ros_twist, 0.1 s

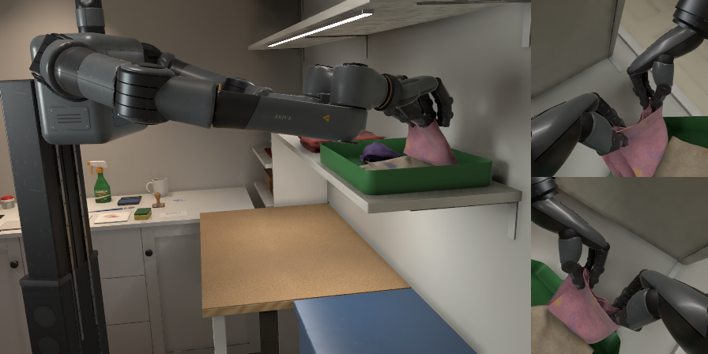R 818 -176 1348, 54 37 -76, 63 43 65, 0, tips 17 38 125, 24 52 125, 6 53 126, -13 48 121. L 798 -91 1348, 64 -12 -76, -74 17 -65, 0, tips 17 -37 124, 24 -53 125, 6 -53 127, -13 -48 121. Base. Camera 619 -1159 1463, -13 97 -22, 99 13 -4

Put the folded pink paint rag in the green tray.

right_twist: {linear: {x: -0.050, y: -0.010, z: -0.054}, angular: {x: -0.13, y: 0.17, z: 0.00}}
right_gripper: {position: 0.000}
right_thumb: {thumb_x: 0.000, thumb_y: 0.000, thumb_z: 0.000}
right_index: {index_x: 0.000, index_y: 0.000, index_z: 0.000}
right_middle: {middle_x: 0.000, middle_y: 0.000, middle_z: 0.000}
right_ring: {ring_x: 0.000, ring_y: 0.000, ring_z: 0.000}
left_twist: {linear: {x: -0.045, y: -0.014, z: -0.051}, angular: {x: -0.02, y: 0.18, z: 0.00}}
left_gripper: {position: 0.000}
left_thumb: {thumb_x: 0.000, thumb_y: 0.000, thumb_z: 0.000}
left_index: {index_x: 0.000, index_y: 0.000, index_z: 0.000}
left_middle: {middle_x: 0.000, middle_y: 0.000, middle_z: 0.000}
left_ring: {ring_x: 0.000, ring_y: 0.000, ring_z: 0.000}
cmd_vel: {linear: {x: 0.000, y: 0.000}, angular: {z: 0.00}}
